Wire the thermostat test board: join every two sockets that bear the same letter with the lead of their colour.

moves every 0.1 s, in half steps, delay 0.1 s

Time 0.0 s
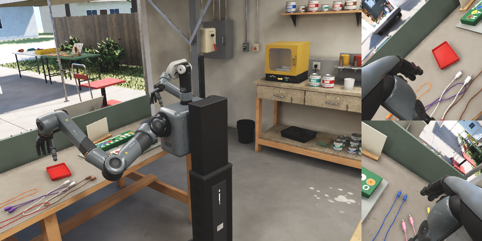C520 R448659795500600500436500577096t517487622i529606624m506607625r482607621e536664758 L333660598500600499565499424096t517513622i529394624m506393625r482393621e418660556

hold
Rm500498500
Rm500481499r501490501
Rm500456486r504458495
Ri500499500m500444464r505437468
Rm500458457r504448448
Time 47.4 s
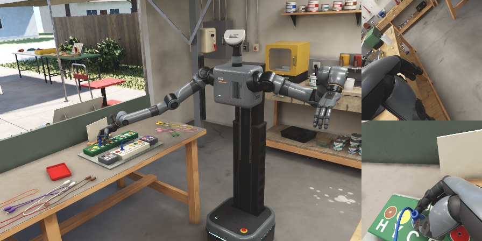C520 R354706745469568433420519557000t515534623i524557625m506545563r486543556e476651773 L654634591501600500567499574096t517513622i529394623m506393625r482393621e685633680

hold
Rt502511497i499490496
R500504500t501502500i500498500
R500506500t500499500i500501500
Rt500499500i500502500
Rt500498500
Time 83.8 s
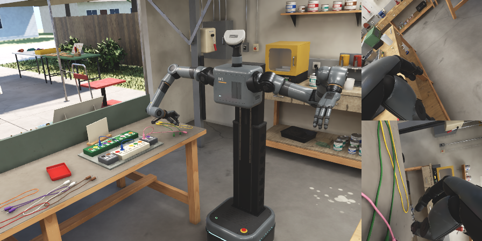C520 R483706812569572502519478596009t517528624i525564625m506543574r487540567e484611832 L654634591501600500567499574096t517513622i529394623m506393625r482393621e685633680

R500526500
hold
hold
hold
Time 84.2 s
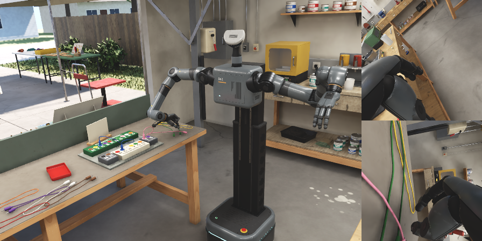C520 R483711812570572503518479596009t517528624i525564625m506543574r487540567e484617832 L653634591501600500567499574096t517513622i529394623m506393625r482393621e685633680

hold
R504500496500506500500
R510502492500516500500
R516504489500526500500
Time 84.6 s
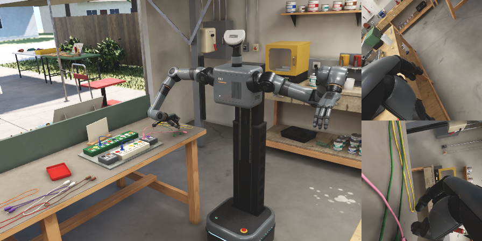C520 R484710812570572500521479595009t517528624i525564625m506543574r487540567e484617832 L653634591501600500567499574096t517513622i529394623m506393625r482393621e685633680

R523504485500532500500
R527504485500536500500
R527504483500536502500
R525504483500536502500
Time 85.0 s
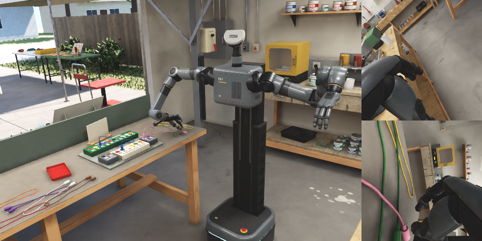C520 R489711808568572484544479587009t517528624i525564625m506543574r487540567e486616834 L653634591501600500567499574096t517513622i529394623m506393625r482393621e685633680

R525504483500536500500
R527504485500532500500
R525504485498526500500
R520504487498516500500
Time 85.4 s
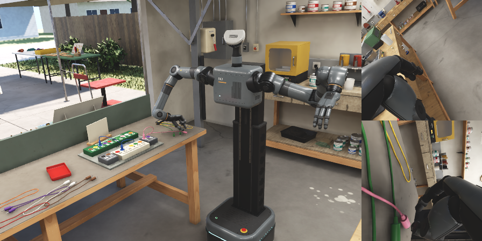C520 R494712804561572468564479574009t517528624i525564625m506543574r487540567e488614836 L653634591501600500567499574096t517513622i529394623m506393625r482393621e685633680

R518506489
R512504492
hold
hold
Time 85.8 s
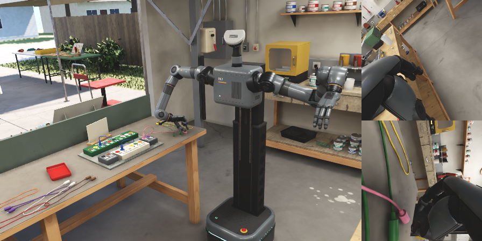C520 R497713801560572465567479571009t517528624i525564625m506543574r487540567e488613837 L653634591501600500567499574096t517513622i529394623m506393625r482393621e685633680

hold
R498502502
R498506502500502500500
R498510502
R498510502
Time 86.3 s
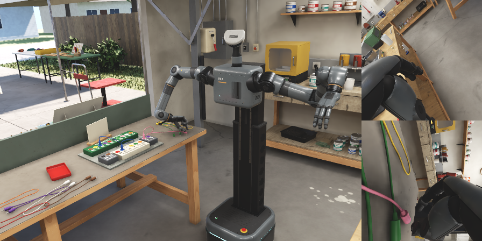C520 R497714802559572464568479571009t517528624i525564625m506543574r487540567e489614837 L654634591501600500567499574096t517513622i529394623m506393625r482393621e685633680

R496508502
R492508502
R492508502
R492508500
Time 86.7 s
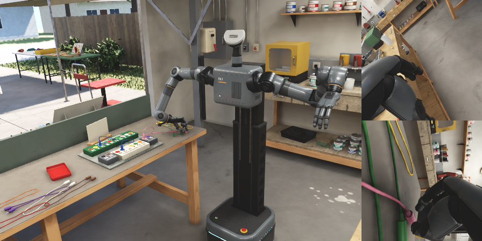C520 R496716802560572464568479571009t517528624i525564625m506543574r487540567e489617837 L654634591501600500567499574096t517513622i529394623m506393625r482393621e685633680

R492510502
R494510504
R496510504
R498510502
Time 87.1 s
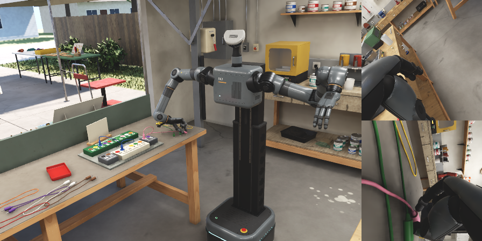C520 R494718803560572464568479571009t517528624i525564625m506543574r487540567e489619837 L653634591501600500567499574096t517513622i529394623m506393625r482393621e685633680

R498512500
R498514500
R500498500
Rt505496501
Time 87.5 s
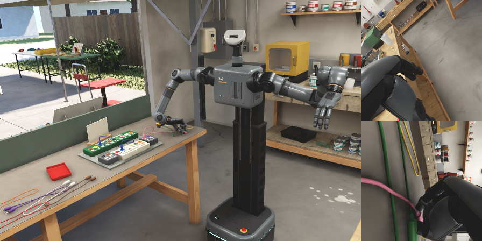C520 R494719803559572464568480571006t513531623i525564625m506543574r487540567e489621837 L654634591501600500567499574096t517513622i529394623m506393625r482393621e685633680

Rt504496501
Rt503497501
hold
Rt503497501
